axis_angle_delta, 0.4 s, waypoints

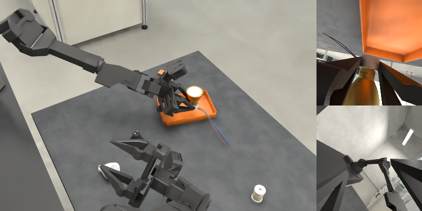R 301 -143 225, -53 82 23, 48 6 88, 66. L 629 22 65, 76 -32 -56, 38 93 -2, 27. Camera 169 -558 808, 36 60 -72, 86 -51 0

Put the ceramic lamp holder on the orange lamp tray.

left position: -0.4 2.1 -0.6; rotation: 0.60 0.69 0.39 2.8; gripper: 1.7
